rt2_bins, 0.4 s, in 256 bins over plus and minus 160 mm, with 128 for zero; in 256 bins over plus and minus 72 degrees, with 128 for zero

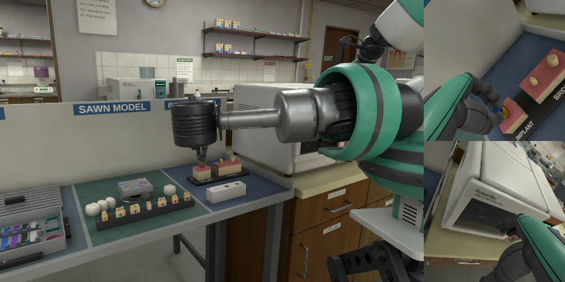R 392 -30 333, 0 0 -100, 100 0 0, 96, tips 15 -12 123, 21 106 124, 4 106 125, -13 107 122, -28 104 102. L 524 443 96, -2 -1 -100, -99 -15 2, 5, tips 15 -37 124, 24 -55 125, 7 -58 125, -10 -43 56, -22 -42 51. Base. Camera -468 551 411, 96 -14 -24, -14 -99 2

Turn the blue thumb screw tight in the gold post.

0 128 128 128 128 128 128 0 128 128 128 128 128 128 128 128 128 128 128 128 128 128 128 128 128 129 128 128 64 255 128 128 128 128 128 128 128 128 128 128 128 128 128 128 128 128 128 128
